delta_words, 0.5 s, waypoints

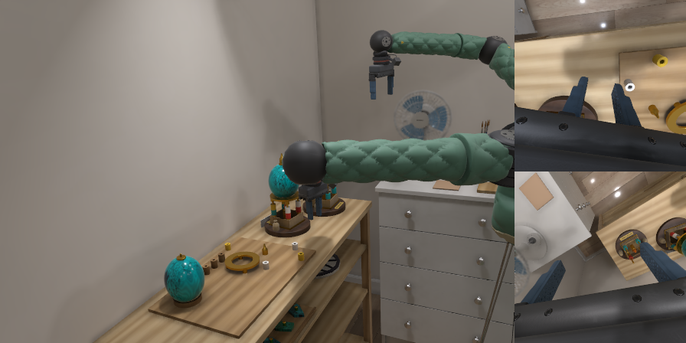R 484 315 1913, 0 100 0, -74 0 -67, 110. L 150 689 1605, 0 100 1, -75 0 -66, 36. Base. Camera 1644, -3 30 95, 100 9 0

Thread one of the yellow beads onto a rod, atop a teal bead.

R right 0 L left 69 down 70 near 112 tipaway 0 B500500500
